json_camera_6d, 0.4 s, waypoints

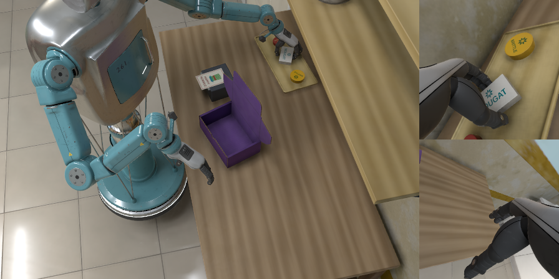R -48 99 1446, 3 53 85, 87 40 -28, 96, tips 15 -12 123, 21 106 124, 4 106 125. L 337 -369 2011, 3 53 85, -97 -18 15, 58, tips 16 -7 125, 21 -79 125, 4 -81 125. Base. Camera 1543, -3 -53 -85
{"right": {"position": [-0.048, 0.099, 1.446], "rotation": [0.484, -0.752, 0.448, 0.874, 0.395, -0.281], "gripper": 0.096, "thumb": [0.015, -0.012, 0.123], "index": [0.021, 0.106, 0.124], "middle": [0.004, 0.106, 0.125]}, "left": {"position": [0.337, -0.369, 2.011], "rotation": [-0.237, 0.830, -0.505, -0.971, -0.185, 0.152], "gripper": 0.058, "thumb": [0.016, -0.007, 0.125], "index": [0.021, -0.079, 0.125], "middle": [0.004, -0.081, 0.125]}, "base": [0.000, 0.000, 0.000]}

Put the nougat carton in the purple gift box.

{"right": {"position": [-0.048, 0.099, 1.446], "rotation": [0.484, -0.752, 0.448, 0.874, 0.396, -0.281], "gripper": 0.096, "thumb": [0.015, -0.012, 0.123], "index": [0.021, 0.106, 0.124], "middle": [0.004, 0.106, 0.125]}, "left": {"position": [0.337, -0.369, 2.011], "rotation": [-0.236, 0.830, -0.505, -0.971, -0.184, 0.151], "gripper": 0.036, "thumb": [0.016, -0.010, 0.125], "index": [0.021, -0.074, 0.125], "middle": [0.004, -0.073, 0.125]}, "base": [0.000, 0.000, 0.000]}
